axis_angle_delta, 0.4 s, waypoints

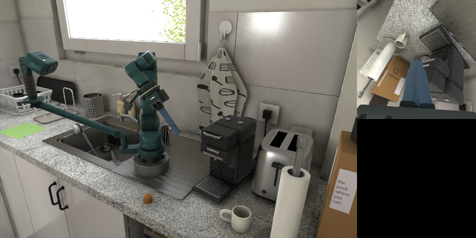R 210 66 253, 31 51 -80, -95 19 -25, 0. Camera 908 -76 569, -91 19 -36, 21 98 0

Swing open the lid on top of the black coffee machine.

position: 3.2 4.3 -0.1; rotation: 0.44 -0.03 0.90 32.3; gripper: 0.0
